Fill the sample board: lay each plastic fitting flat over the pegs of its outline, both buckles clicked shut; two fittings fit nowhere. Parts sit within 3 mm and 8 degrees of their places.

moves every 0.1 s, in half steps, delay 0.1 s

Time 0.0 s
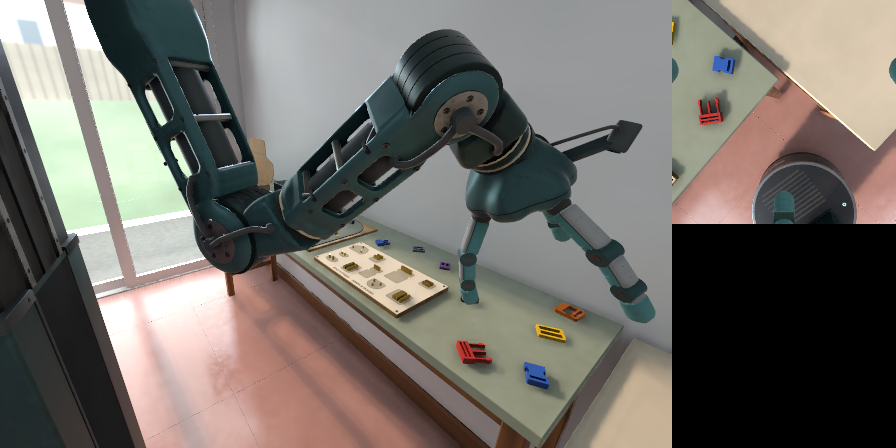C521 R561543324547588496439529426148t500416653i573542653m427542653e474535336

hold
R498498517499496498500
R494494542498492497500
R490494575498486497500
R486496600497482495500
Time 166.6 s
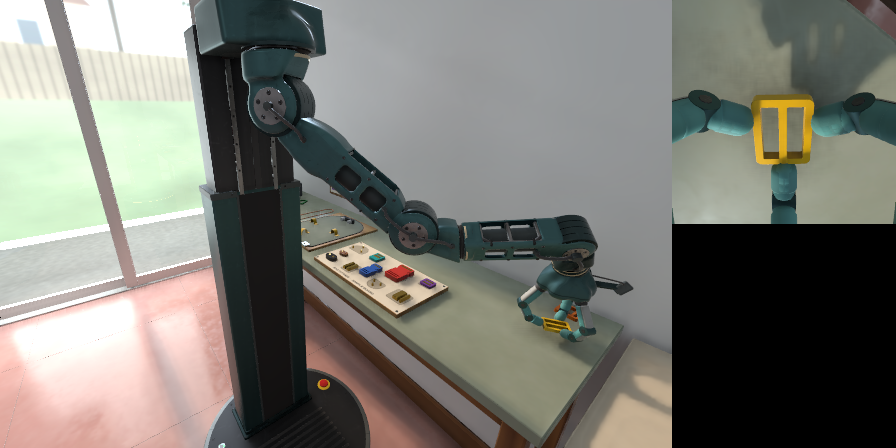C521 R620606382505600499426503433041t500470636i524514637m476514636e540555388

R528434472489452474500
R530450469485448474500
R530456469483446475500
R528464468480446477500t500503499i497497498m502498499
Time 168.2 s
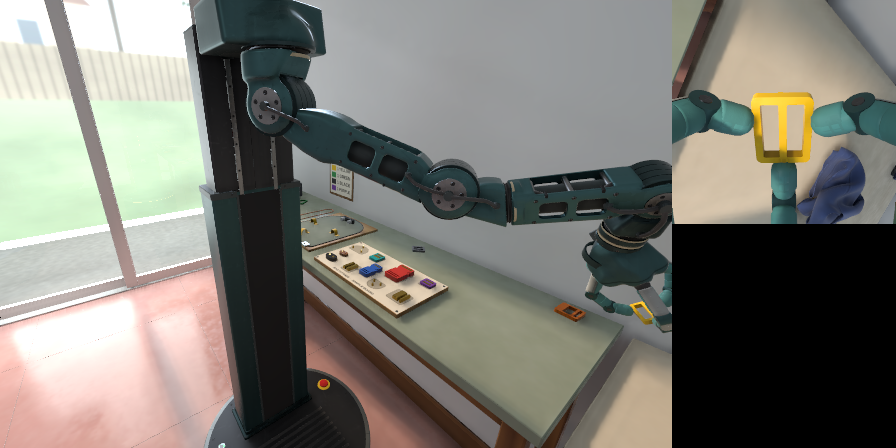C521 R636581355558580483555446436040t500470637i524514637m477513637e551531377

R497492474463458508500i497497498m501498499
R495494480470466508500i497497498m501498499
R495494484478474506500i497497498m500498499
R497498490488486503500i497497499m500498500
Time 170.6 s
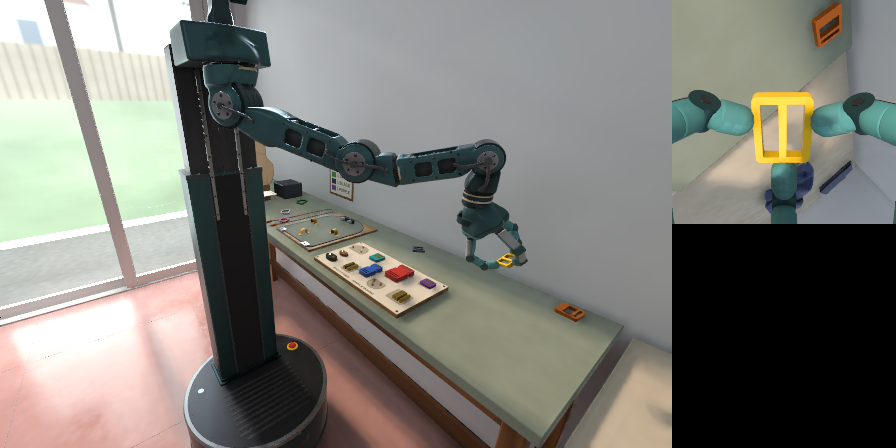C521 R594580406559578480572438469040t500470637i524514637m477513636e510530434

Ri497497498m500498500 B426500500
Ri497497498m500498500 B427500500
Ri497497498m500498500 B429500500
Ri497497498m501498499 B432500500
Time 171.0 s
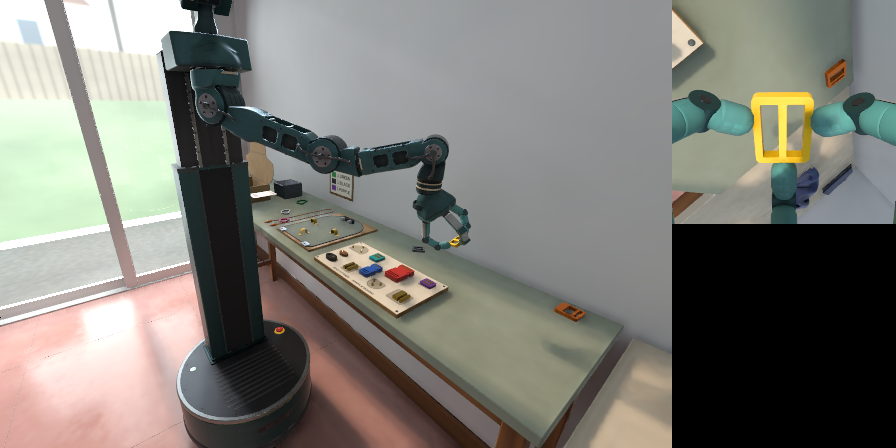C521 R575580431559578480572438469040t500470637i524514637m477514636e492530458

Ri497497498m501498499 B436500500
Ri497497498m501498499 B440500500
Ri497497498m500498499 B445500500
Ri497497498m500498500 B451500500
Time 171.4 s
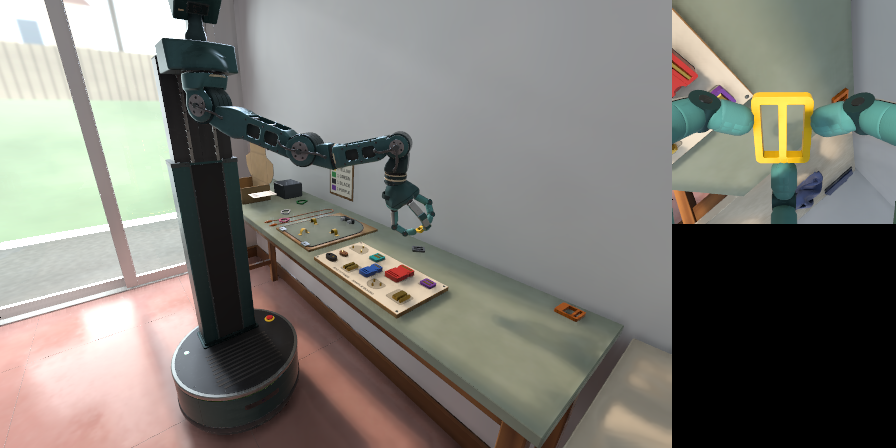C521 R560580451559578480572438469040t500470637i524514637m477513636e477530479

Ri497497498m500498500 B458500500
Ri497497498m500498500 B464500500
Ri497497498m501498499 B471500500
Ri497497498m501498499 B479500500
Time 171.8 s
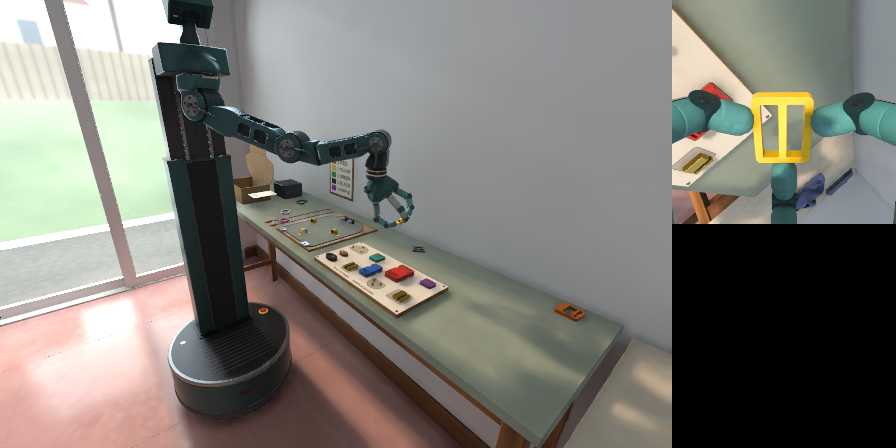C521 R551580464559578480572438469040t500470637i524514637m476514636e467530491

Ri497497498m501498499 B487500500
Ri497497498m500498500
Ri497497498m500498500
Ri497497498m500498500
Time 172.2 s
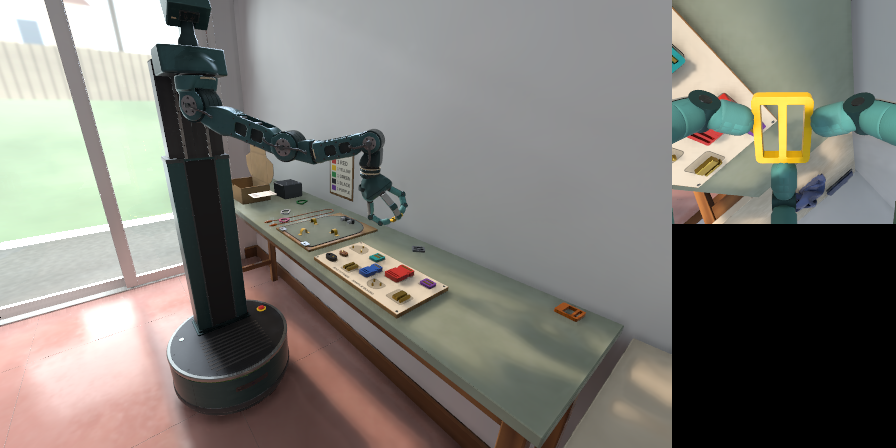C521 R549580466559578480572438469040t500470637i524514637m476514636e465530494

Ri497497498m501498499
Ri497497498m501498499
Ri497497498m501498499
Ri497497499m500498500
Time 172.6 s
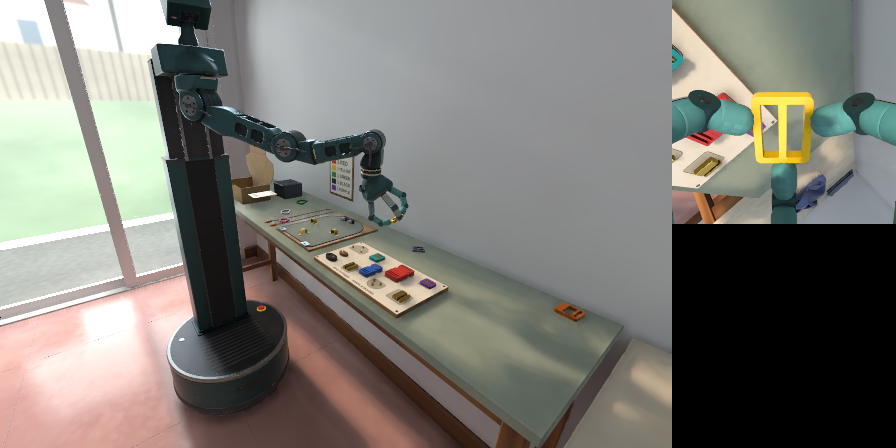C521 R549580466559578480572438469040t500470637i524514637m477513636e465529494

Ri497497499m500498500
Ri497497498m500498500
Ri497497498m501498499
Ri497497498m501498499
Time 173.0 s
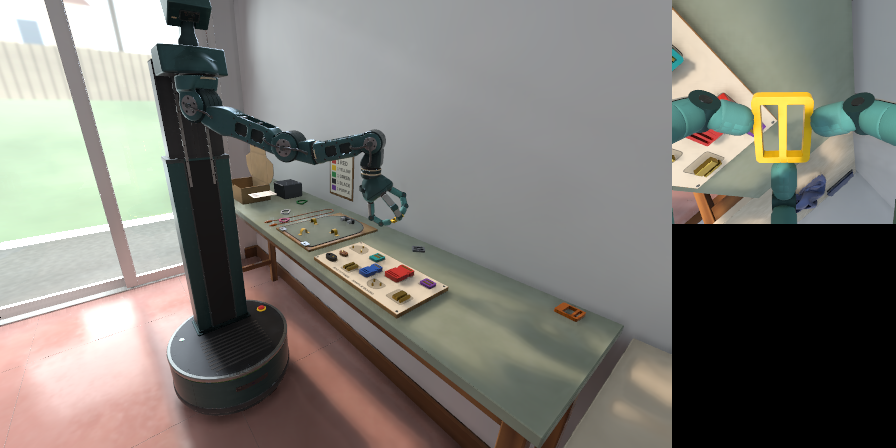C521 R549580466559578480572438469040t500470637i524514637m477514636e465529494

R498498497495494503500i497497498m501498499
R496498489485482506500i497497498m500498500
R493496483475470510500i497497498m500498500
R487498477470462515500i497497498m500498500
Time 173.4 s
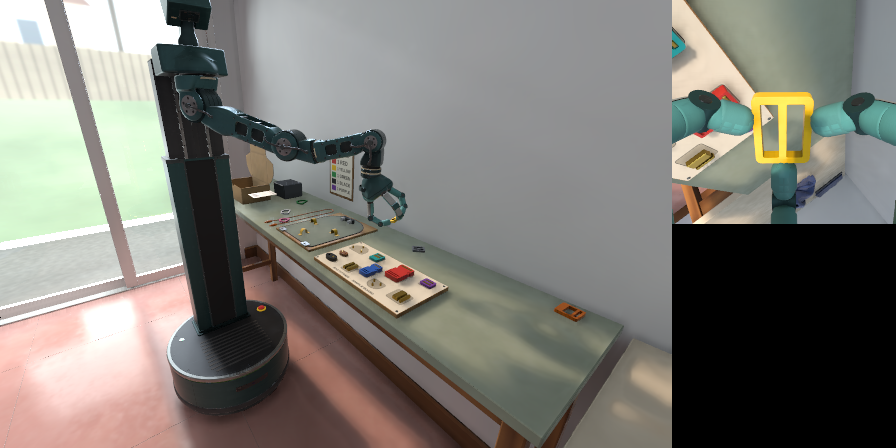C521 R548580464558578479577438483040t500470637i524514637m476514636e466529494

R483498475466456517500i497497498m501498499
R481498474465452520500i497497498m501498499
R477500476466452524500i497497498m501498499
R477500476468452525500i497497498m500498500
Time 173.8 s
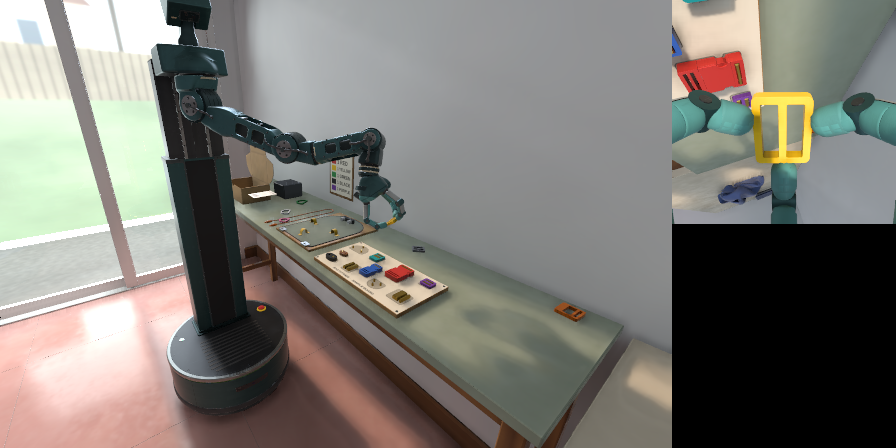C521 R544579459554582479584451525040t500469637i524514637m477513636e465531496

R474502478471450526500i497497498m500498500
R472504479473450529500i497497498m500498500
R468506481476450530500i497497498m501498499
R468508484479448531500i497497498m501498499
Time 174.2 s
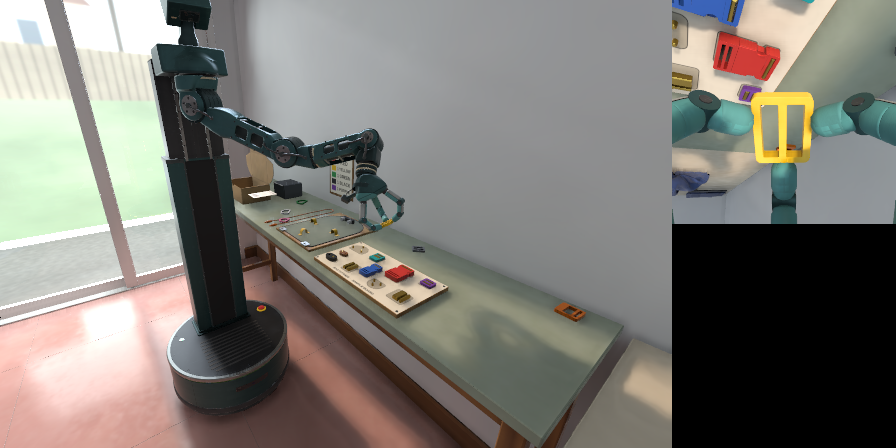C521 R538580455544588480575476562040t500469637i524514637m476514636e463536497

R466510485483448531500i497497498m501498499
R464512486486448531500i497497498m500498500
R462516487488446532500i497497498m500498500
R461518488493446532500i497497498m500498500
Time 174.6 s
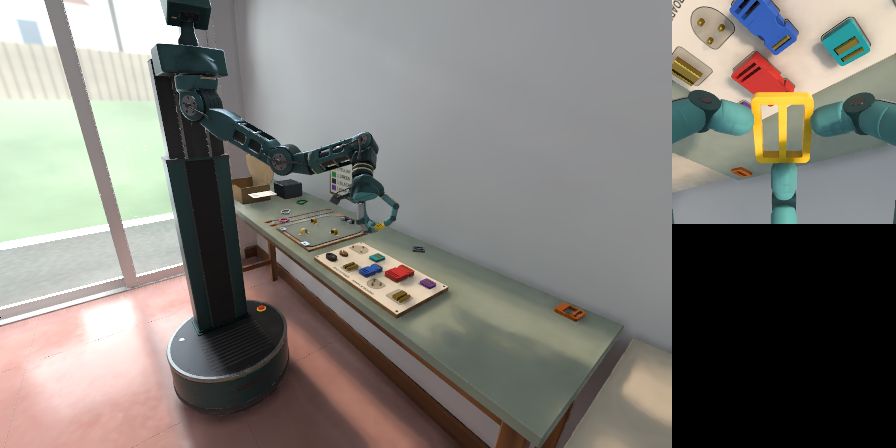C521 R529583451528595486544500590040t500469637i524514637m476514636e460542496

R458524492498446533500i497497498m501498499
R458530494501446534500i497497498m501498499
R458538494505446532500i497497498m501498499
R458548494507450528500i497497498m500498500
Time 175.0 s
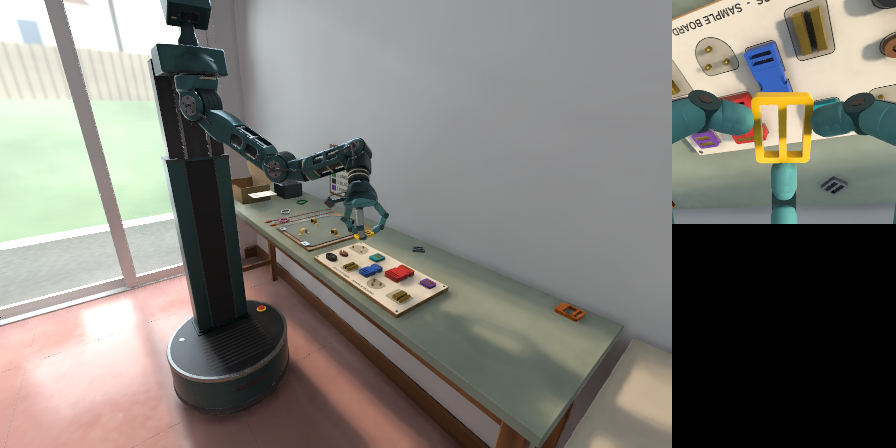C521 R521589450511599494511505599040t500470637i524514637m477513636e456547495

R466556497509458523500i497497498m500498500
R477560500507472517500i497497498m500498500
R488548500505486509500i497497498m501498499
R496524500i497497498m501498499
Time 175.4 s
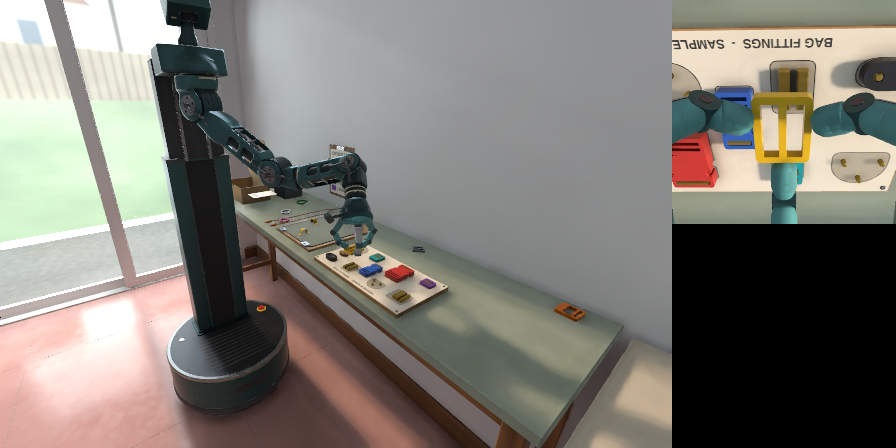C521 R515601450499600500488500599040t500469637i524514637m477514636e453550493

R498506501500498500500i497497498m501498499
Ri497497498m500498500
Ri497497498m500498500
R501504502498502501500i497497498m500498500
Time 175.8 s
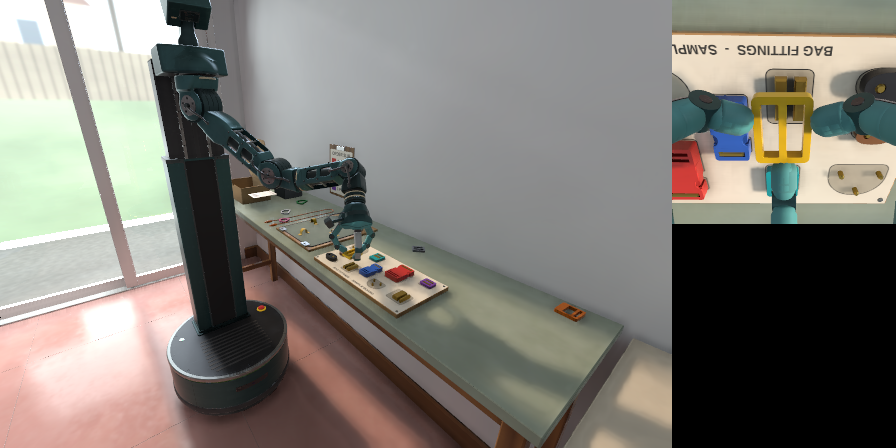C521 R515602450499600500487500599040t500469637i524514637m476514636e453551493

R497518506496502505500i497497498m501498499
R495528507495502507500i497497498m501498499
R495534507497500506500i497497498m501498499
R498528504498500504500i497497499m500498500
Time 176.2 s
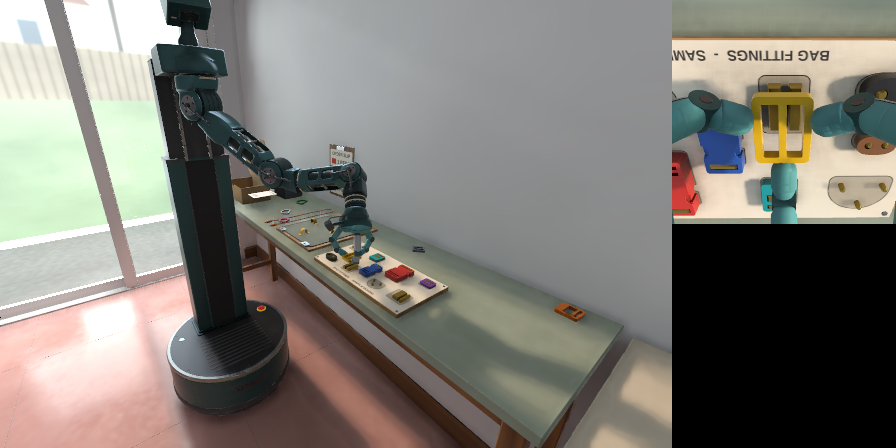C521 R514607452495600497488502599040t500469637i524514637m477513636e454551495

R497522502i497497498m500498500
R498514501i497497498m500498500
R500510500i497497498m501498499
R502508499i497497498m501498499
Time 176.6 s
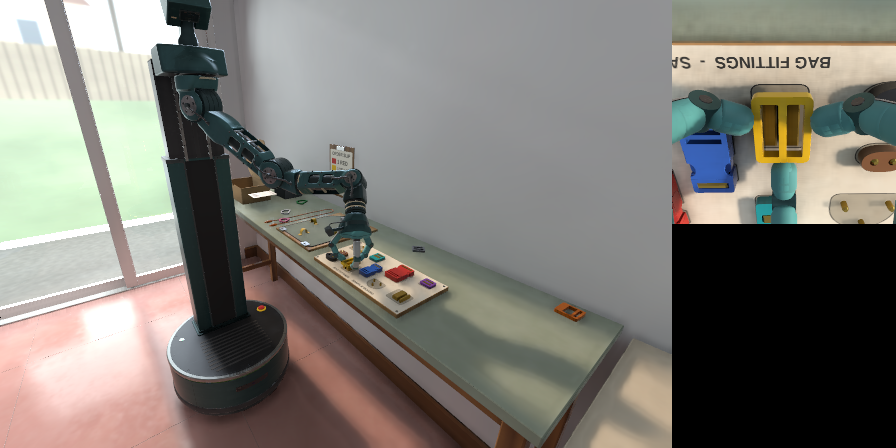C521 R514610452494600497488502599040t500469637i524514637m476514636e454551495

R500510500i497497498m501498499
R500510500i497497498m500498500
R499510498i497497498m500498500
R499506498i497497499m500498500
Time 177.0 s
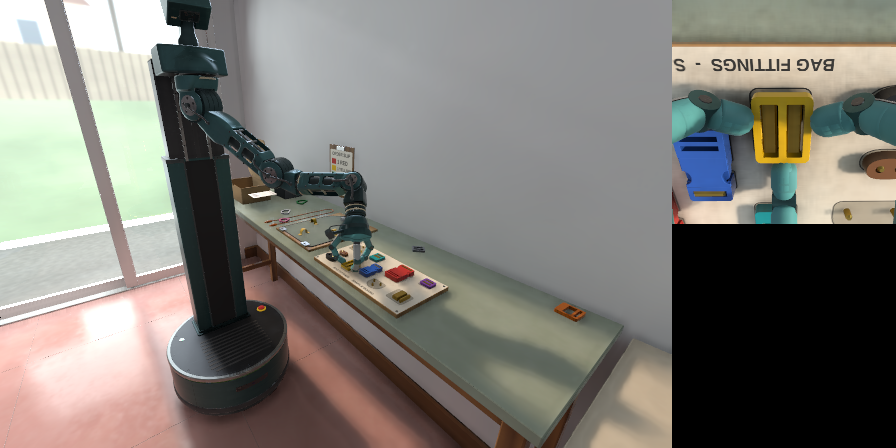C521 R514612452494600497488502599040t500469637i524514637m476514636e454551495

Ri497497499m501498500
Ri497497499m501498500
R500500500i497497498m501498499
Ri497497498m501498499
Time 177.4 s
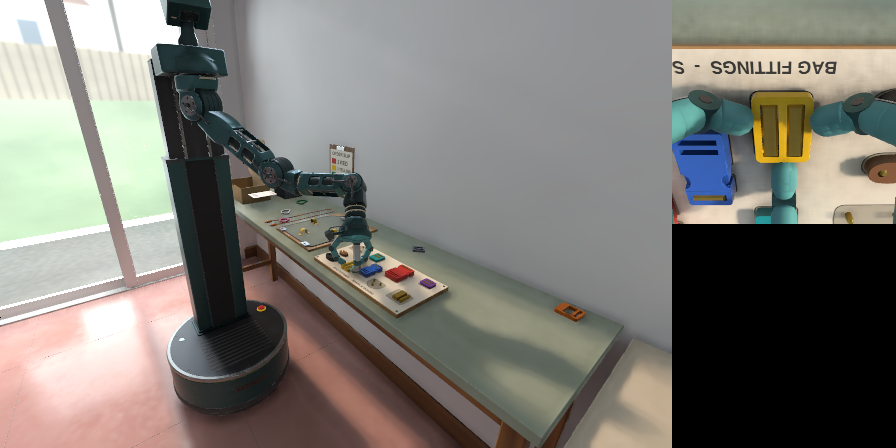C521 R514613451494600497488502599040t500469637i524514637m477513637e454551495

Rt500501500i499498499m500499500
R500498500t500501500i500500501
R500496500t500499500i501501500m499501500
R500496500t500498500i502501500m498501500
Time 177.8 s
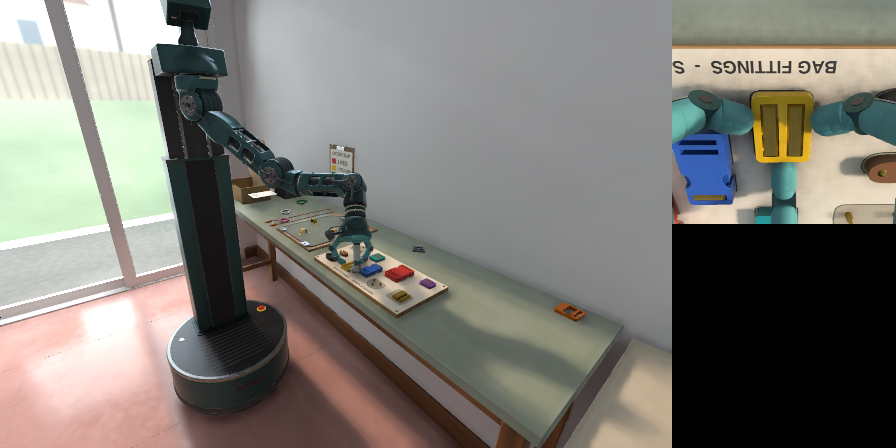C521 R514612451494600497488502599041t500469637i525514638m476514637e454551495

R500496500t500497500i502501499m497502500
Rt500496503i505503502m494503503
R500496500
R500492500t500499502
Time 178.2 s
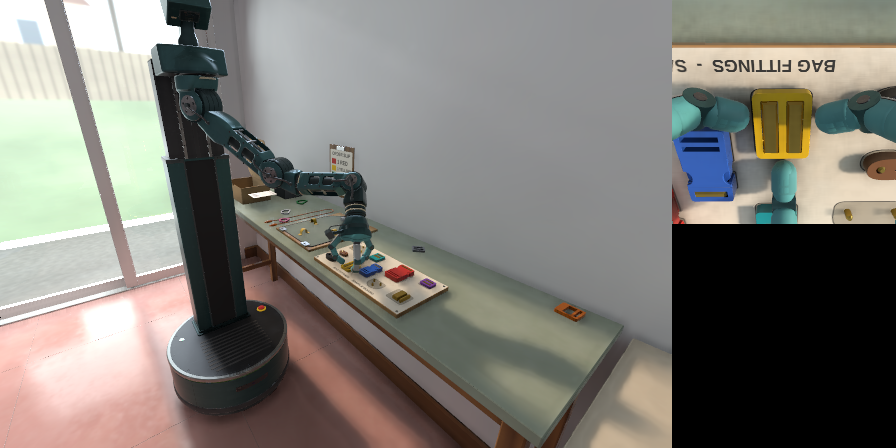C521 R514612451494600497488502599051t500465639i529517639m471517639e454551495

R498482501
R498470501t500501499
R500460500t500501500
R500458500
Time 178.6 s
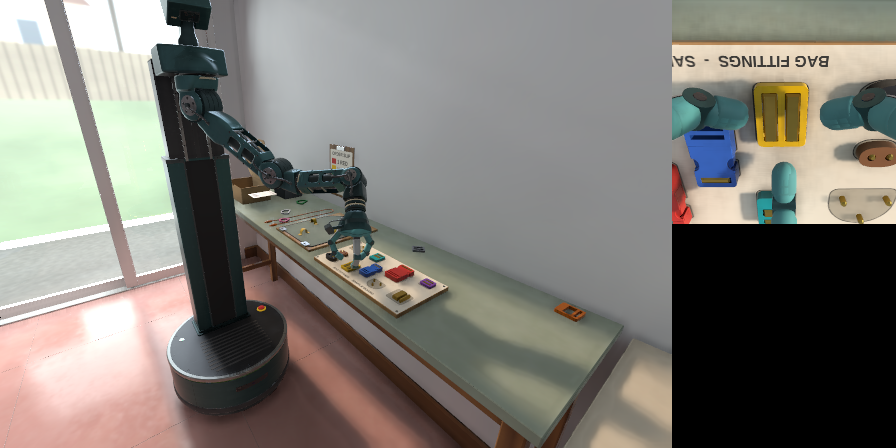C521 R514606451494600497488503599052t500466639i530517639m470517640e453551495

R500468500
R500484500
hold
hold
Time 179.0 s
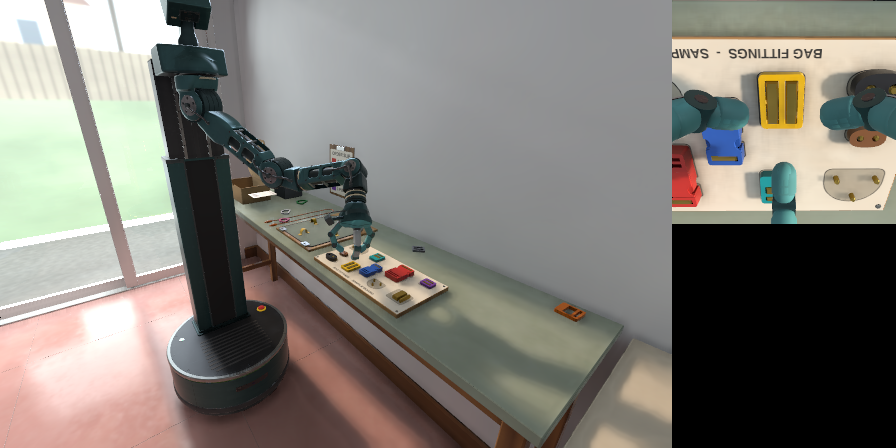C521 R514602451494600497488502599052t500466640i530517639m470517640e454551495

hold
R499482522497494495500t500505497i495497497m505497497
R497464548493488488500t500511497i490494497m509495497
R492462583491480480500i490494498m510495498
R487466605489474476500t500506499m505497499
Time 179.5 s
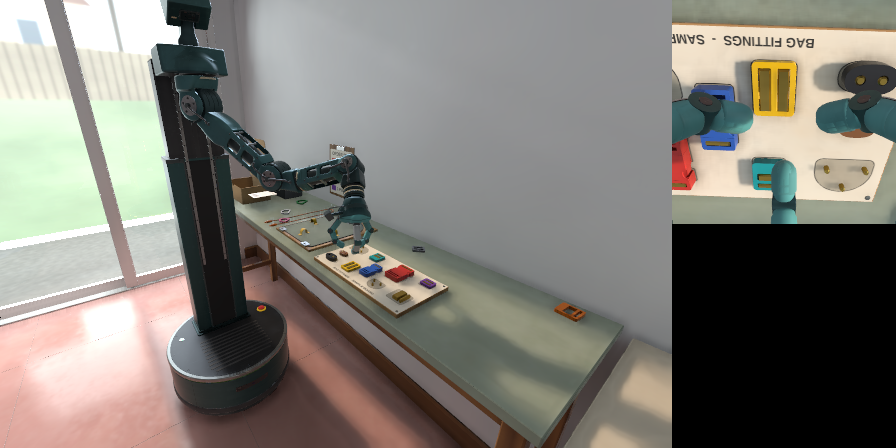C521 R513596460503600493481508598034t500475637i522513637m478513637e448559501

R483474618488468472500i495497500m505497500
R480480622488464472500t500503499i499500499m501499499
R475486625488462472500t500505499i498499498m503498498
R472488624491462473500t500503500i498499500m503498500
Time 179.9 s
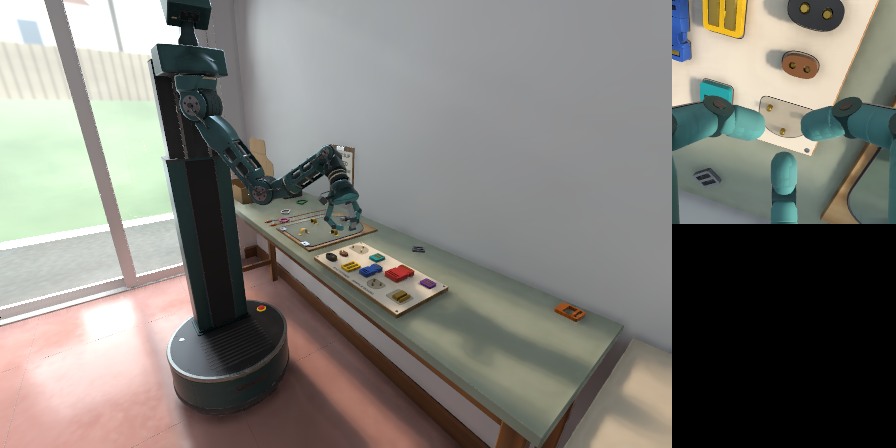C521 R510591485526596487460523589025t500479636i518511636m481511636e432574515

R468490625492462474500t500499500i498499500m502499500
R465490624493460476500t500501499i495497498m504498498
R463492620494460478500t500499500i499500500m501500500
R460494618495458480500t500502499i498499499m502499499
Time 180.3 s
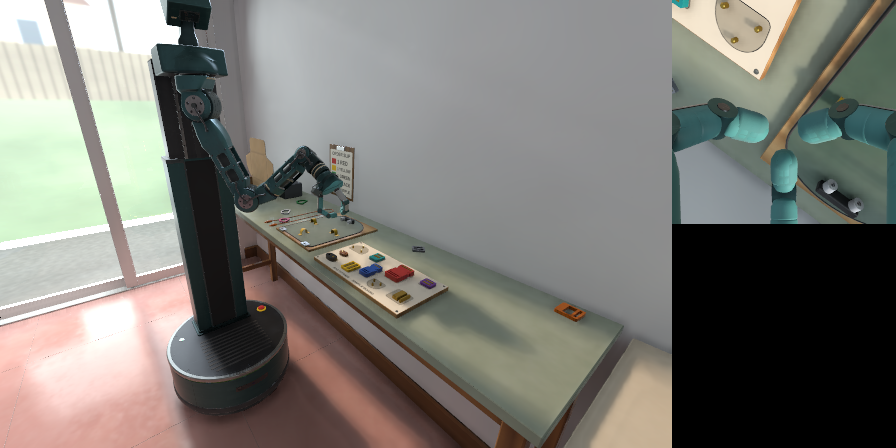C521 R503589511545589492442536573019t500480636i515509635m485509635e413582523

R457498617496456481500t500500501i501500501m499500501
R456498616495456484500t500501501i501501501
R453500615496454489500m499501501
R451500616496454493500
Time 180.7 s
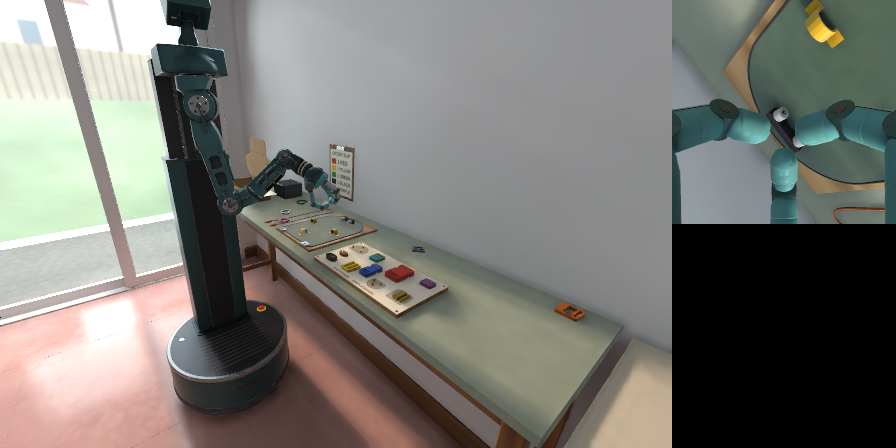C521 R494588536556583504427547551020t500481636i516509636m484509636e398586524

R450502614495452499500
R450504614494452501500
R450506614491450505500
R449508615490450510500
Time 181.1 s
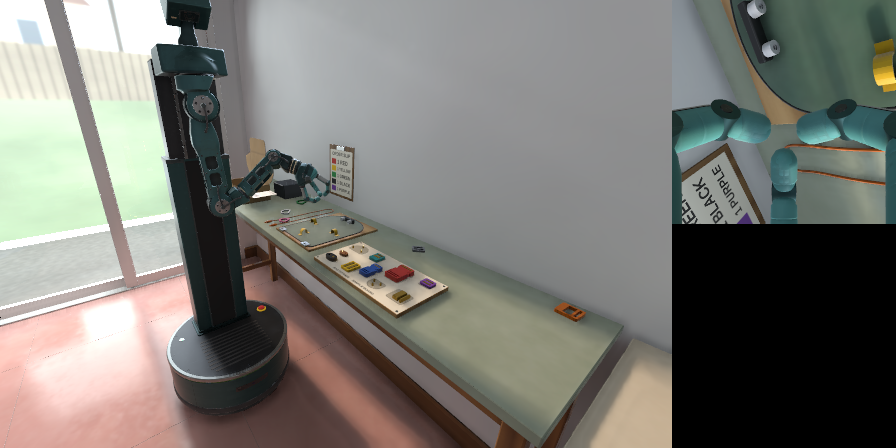C521 R484588557553583517416549525020t500481637i516509636m484509636e393586523

R449510615487450514500
R448512613485450518500
R448514613481450520500
R445514613479452524500
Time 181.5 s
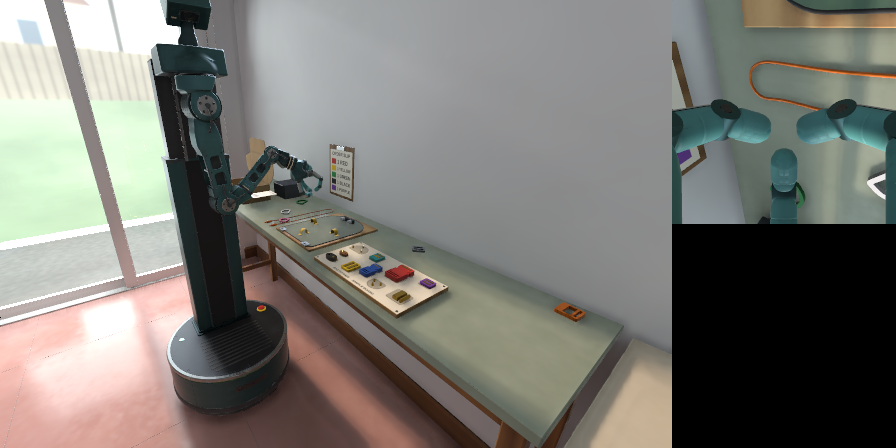C521 R473590581537590524409541489020t500481637i516509636m484509636e398585530

R443518614476454526500
R442522612471454526500
R444528604471456526500
R446534594470462524500
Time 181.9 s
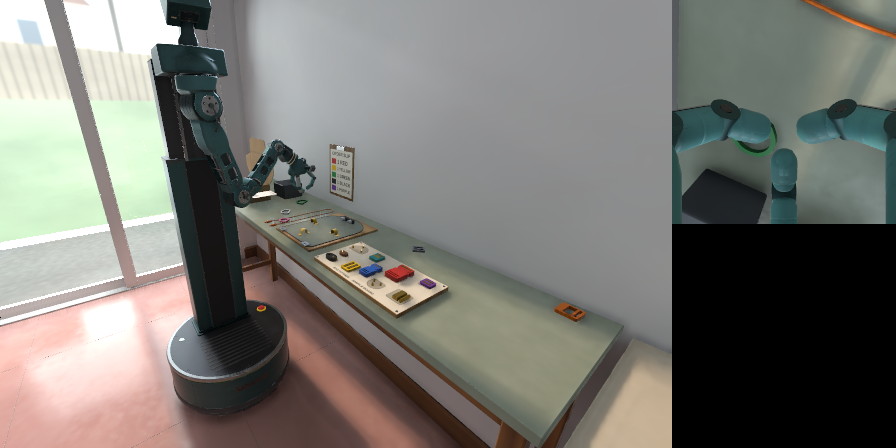C521 R460595604514598514414519453020t500481637i516509636m484509636e407580546

R458540571476472518500
R470540548485482513500
R485528522495490507500
hold
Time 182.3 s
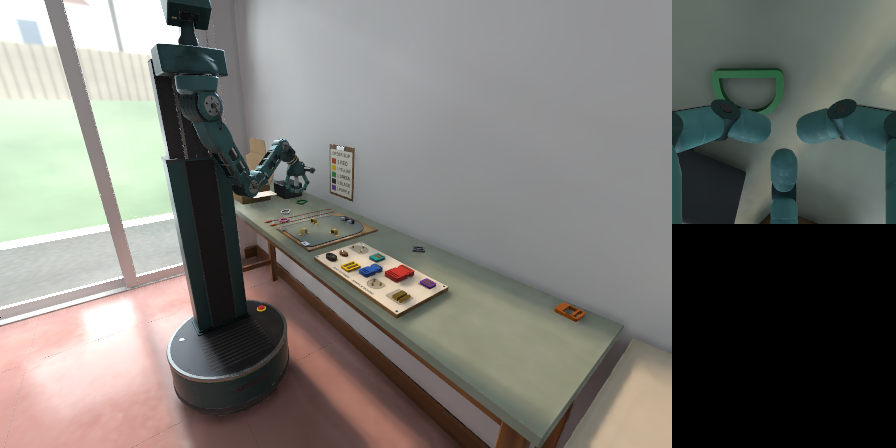C521 R451603617500600500423500436020t500481637i516509636m484509636e409576555

hold
hold
R503516501500502500500
R504530500499504498500
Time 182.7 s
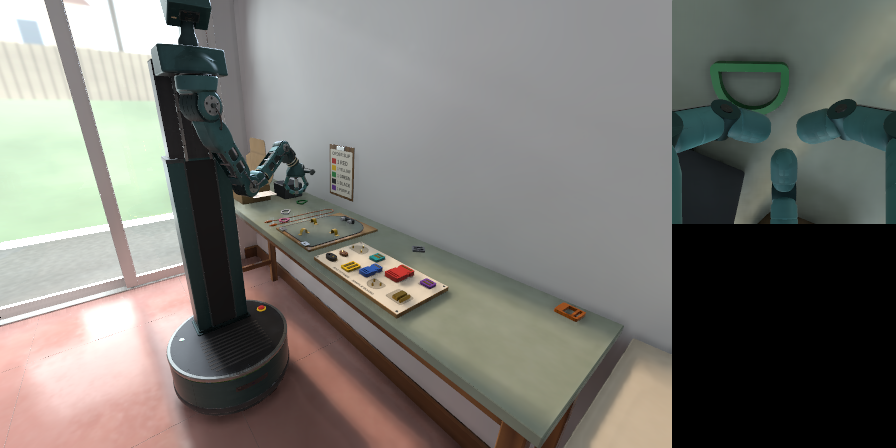C521 R451604618500600500424500435020t500481637i516509636m484509636e409576555

R503538498
R502536499
R502536499502502499500
R500532500
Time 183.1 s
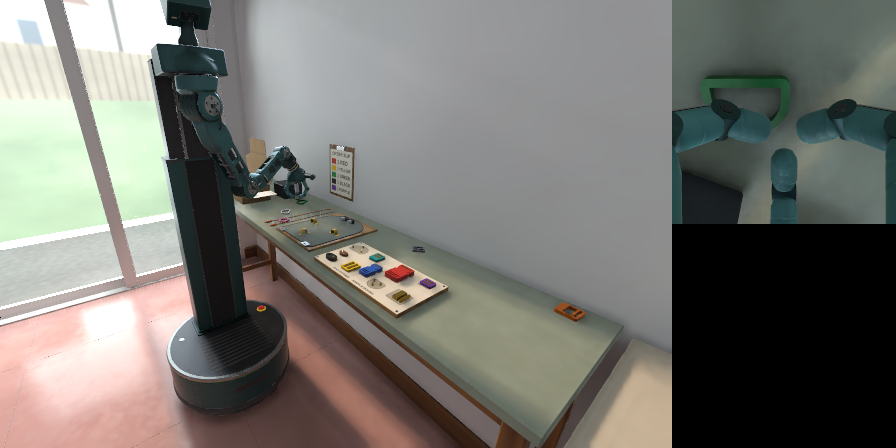C521 R452612618501600500422500437020t500481637i516509636m484509636e407578553

R499526498
R500516500
R500508500
hold
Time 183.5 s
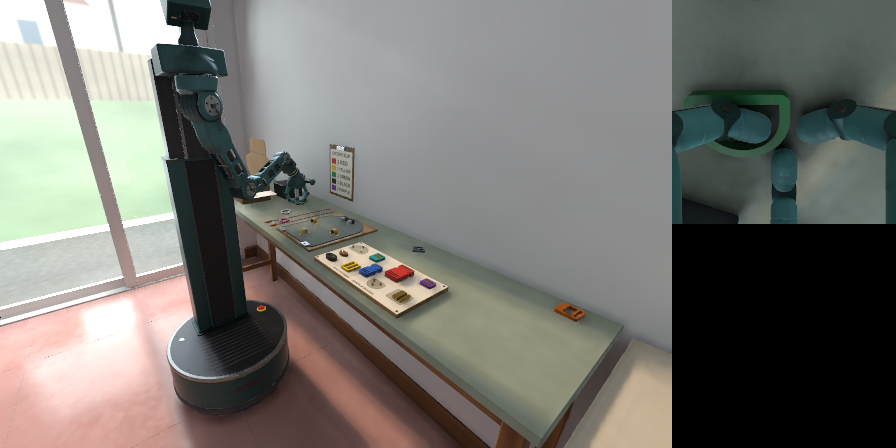C521 R452616617501600500422501437020t500481636i516509636m484509636e407578551

hold
R500502500t500505500i496498500m504498500
hold
Rt500505500i496498500m504498500
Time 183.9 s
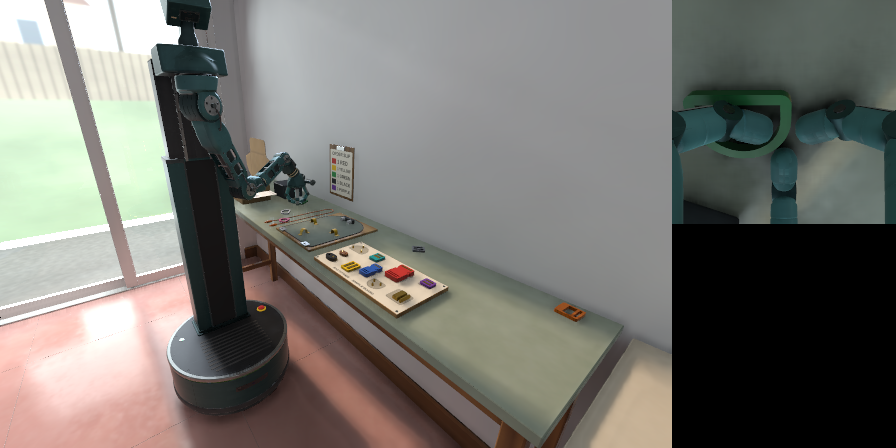C521 R452616618501600500422501437014t500485636i513508636m486508636e407578551

Rt500504500i496498500m504498500
Rt500504500i496498500m504498500
Rt500500499i499500500m501500500
R500504500t500501498i497498497m503498497
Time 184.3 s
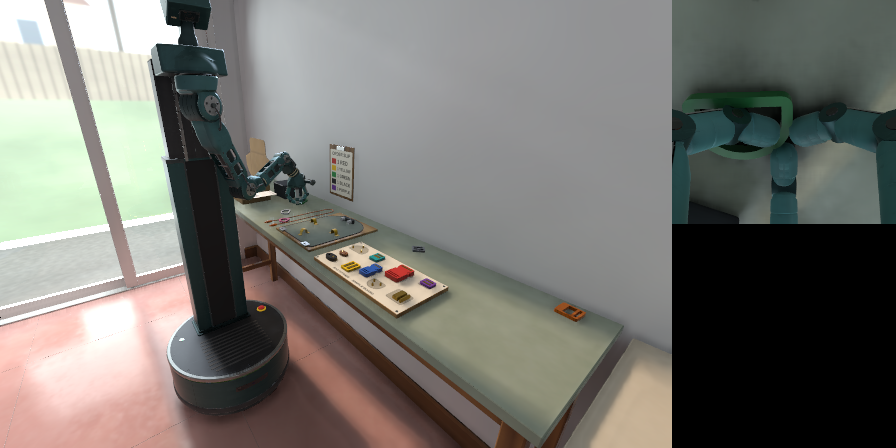C521 R452616617501600500422501437009t500488637i511507637m489507637e407578551

Rt500503496i495497495m505497495
Rt500504497i495497496m505497496
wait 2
R500490500
R502476496502502499500
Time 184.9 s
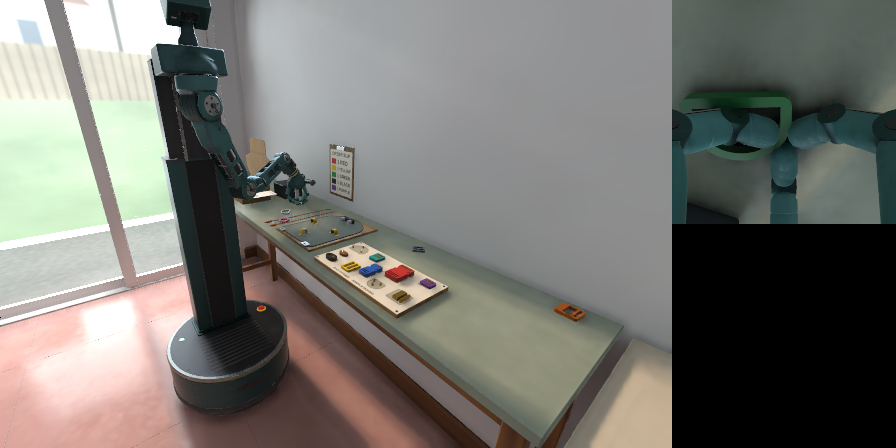C521 R452616617501600500422500437008t500487635i510506635m490506635e407578551

R519456480510512494500
R538446457520524486500
R551450436530534480500
R560460424534540478500
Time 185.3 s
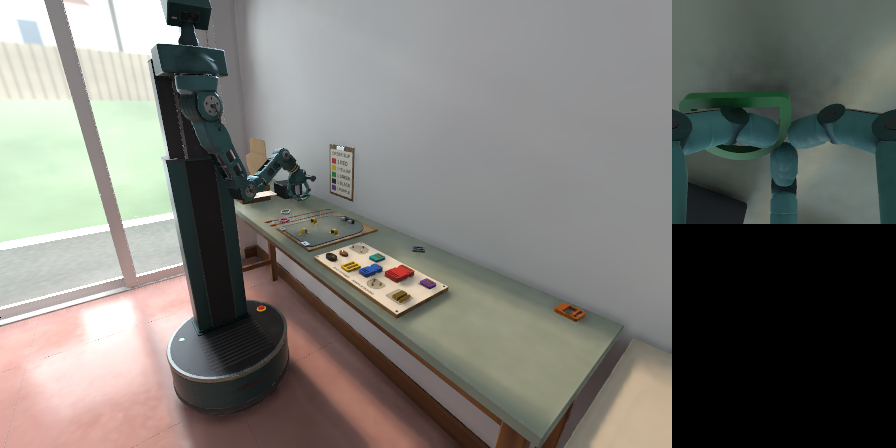C521 R457607612508599510416512447008t500487636i510506635m490506635e405581545

R565470416534544478500
R566476414531548478500
R568480410529550479500
R568480405528550481500
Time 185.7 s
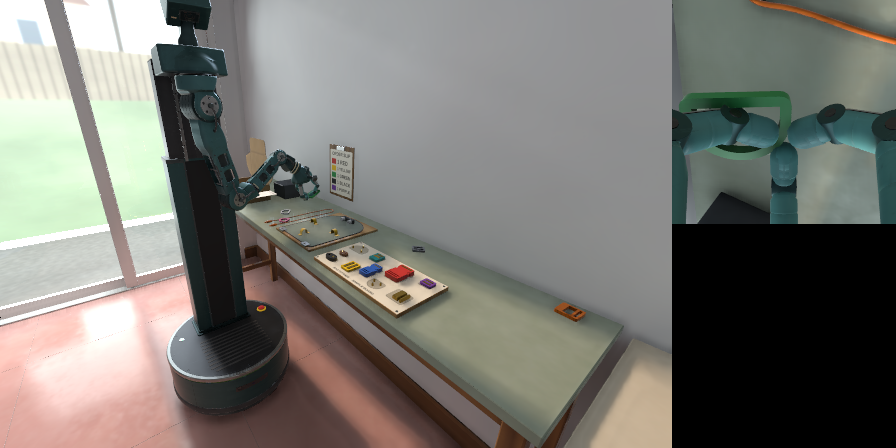C521 R471601595529592527408534482008t500487636i510506635m490506635e399585531

R566482402524552486500
R565484400522552490500
R565486400518552494500t500505497i496496497m503497497
R562488400515550498500i496496497m503497497
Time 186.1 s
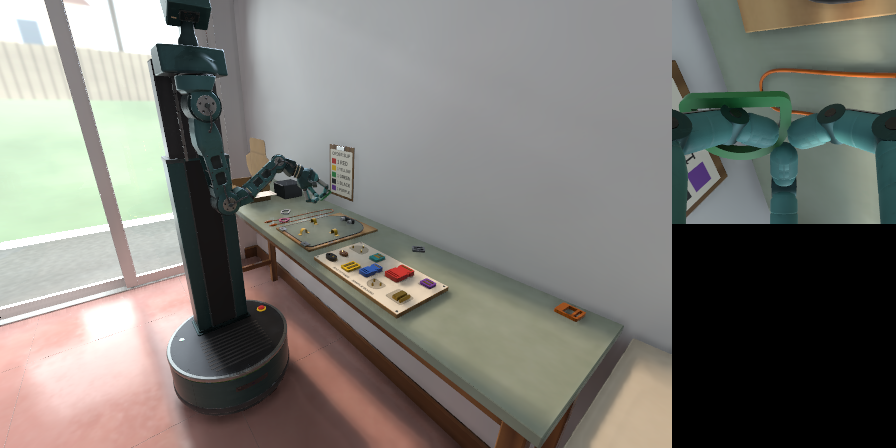C521 R488597572549583528414542528008t500487636i510506635m490506635e396586526

R560490396511550503500i496496497m503496497
R559492394509550508500i496496497m503496498
R556492394510550513500i496496497m503496498
R554492393509548516500i497496497m503496497
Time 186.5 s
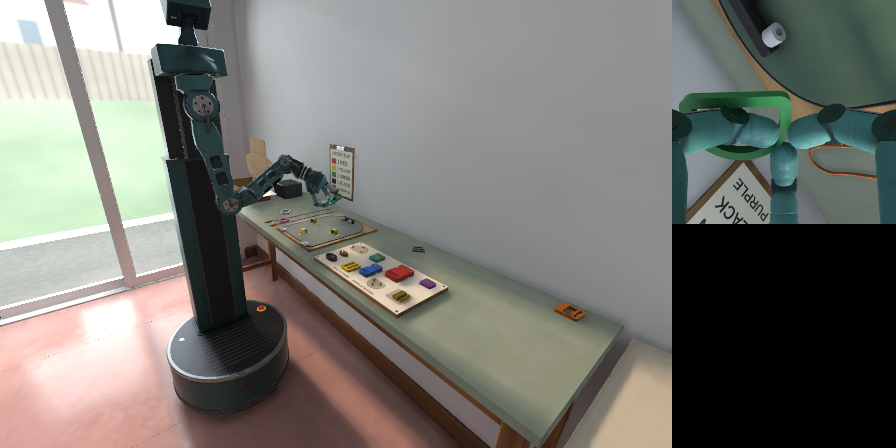C521 R499595552553583518426535557008t500487636i510506635m490506635e404584527

R551496392508548521500i497496497m503496497
R548498391505546525500i497496497m503496497
R544500389505546529500i497496497m503496497
R543502387506546534500i497496497m503496497
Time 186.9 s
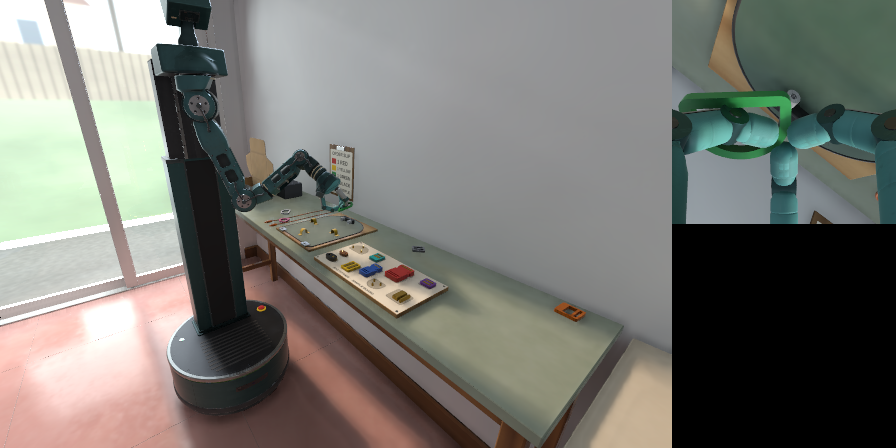C521 R509594529543590507445521581008t500487636i510506635m490506635e422579527

R540504385508546537500i497496497m503496497
R537508384509544539500i497496497m502496497
R533514389509540539500i497496497m502496497
R526518397508536537500i497496497m502496498
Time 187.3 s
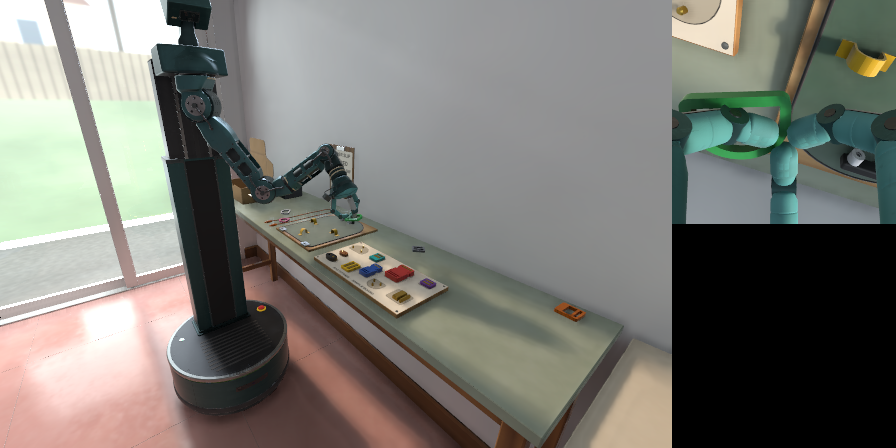C521 R517596505519598502470503595008t500487636i510506635m490506635e443567519

R517526421505528529500i497496497m502496498
R508532447503520521500i497496497m502496498
R504524475i497496497m502496498
Ri497496497m502496498
